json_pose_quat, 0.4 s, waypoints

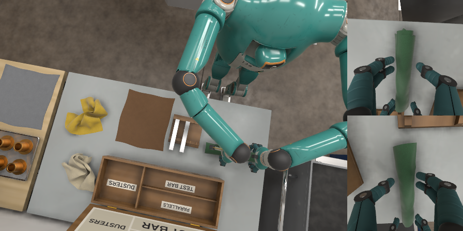R 545 -70 899, 0 0 -100, -100 0 0, 45, tips 0 -32 146, 12 31 147, -12 31 147. L 546 67 899, 1 0 -100, 100 -1 1, 46, tips 0 32 146, 12 -31 146, -12 -31 147. Base. Camera 577 -295 1804, -16 -3 -99, -20 98 0
{"right": {"position": [0.545, -0.070, 0.899], "rotation": [0.002, 0.707, -0.707, -0.001], "gripper": 0.045, "thumb": [0.000, -0.032, 0.146], "index": [0.012, 0.031, 0.147], "middle": [-0.012, 0.031, 0.147]}, "left": {"position": [0.546, 0.067, 0.899], "rotation": [0.003, 0.709, 0.705, 0.004], "gripper": 0.046, "thumb": [0.000, 0.032, 0.146], "index": [0.012, -0.031, 0.146], "middle": [-0.012, -0.031, 0.147]}, "base": [0.000, 0.000, 0.000]}

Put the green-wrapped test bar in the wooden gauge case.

{"right": {"position": [0.553, -0.069, 0.890], "middle": [-0.012, 0.031, 0.146]}, "left": {"position": [0.553, 0.066, 0.890], "index": [0.012, -0.031, 0.147]}}
